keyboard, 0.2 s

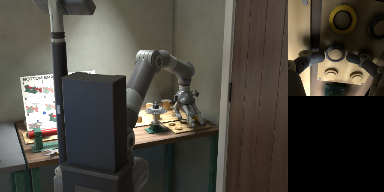R 216 668 1918, 0 100 0, 51 0 -86, 44, tips 0 -35 158, 30 124 157, 0 32 160, -30 125 157. Base. Camera 683, 0 26 96, 100 1 0

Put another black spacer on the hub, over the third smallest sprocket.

> x8
